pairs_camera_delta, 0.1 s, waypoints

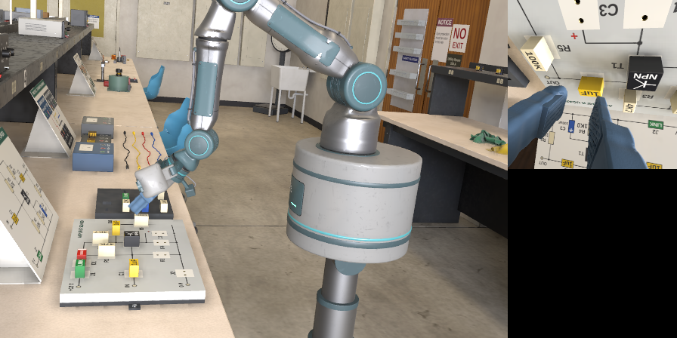R -305 98 1482, -71 66 25, -13 23 -97, 30. Base. Camera 597, 9 -97 -24

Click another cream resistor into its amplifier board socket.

position x=-10 y=-16 z=+58 rotation rx=-1.3 ry=+14.5 rz=+3.6 | base forward=+0 left=+1 turn_left=+0.0
